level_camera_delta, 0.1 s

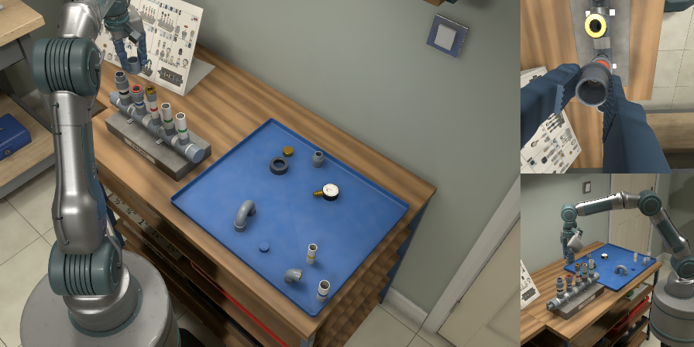R -358 920 1130, 0 100 -1, -87 0 -49, 31. Base. Camera 1209, 1 78 63, 100 -1 0

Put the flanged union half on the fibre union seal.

R488540506501500501469 B500500500
